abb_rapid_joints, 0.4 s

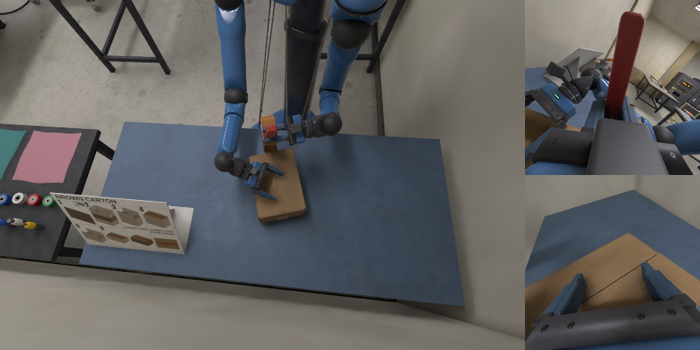R joints -24 29 78 57 -87 111, 518 186 122, -16 84 -51, 98 19 0, 94. L joints 17 -16 143 78 -74 -31, 415 99 286, 60 -80 0, -75 -56 35, 26. Torso joints 619. Base. Camera 782 330 1067, -28 -21 -94, -47 88 -6
T_ROB_R: MoveAbsJ [-24.3,28.7,77.6,56.7,-87.4,110.8], vmax, fine, tool0;
T_ROB_R: g_MoveTo 94.0;
T_ROB_L: MoveAbsJ [17.1,-15.8,143.0,77.7,-74.3,-30.9], vmax, fine, tool0;
T_ROB_L: g_MoveTo 26.3;
Set_torso [618.8];
Set_base [0.0,0.0,0.0];

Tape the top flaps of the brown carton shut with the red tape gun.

T_ROB_R: MoveAbsJ [-24.5,28.7,76.7,55.8,-87.2,110.5], vmax, fine, tool0;
T_ROB_L: MoveAbsJ [18.1,-13.4,142.1,78.0,-75.4,-28.8], vmax, fine, tool0;
T_ROB_L: g_MoveTo 0.3;
